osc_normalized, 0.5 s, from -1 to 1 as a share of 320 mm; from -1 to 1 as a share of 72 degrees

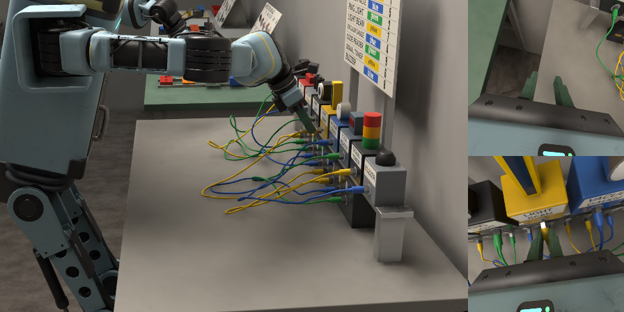R 607 -124 145, 53 0 -85, 2 -100 1, 13. L 354 452 196, 57 2 -82, 2 -100 0, 33. Base. Camera 276 -1743 649, 8 94 -33, 100 -8 0

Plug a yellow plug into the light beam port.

[0.027, 0.000, 0.002, 0.000, 0.000, 0.000, 1.00, 0.000, 0.000, 0.000, 0.000, 0.000, 0.000, 0.41, 0.000, 0.000, 0.000]
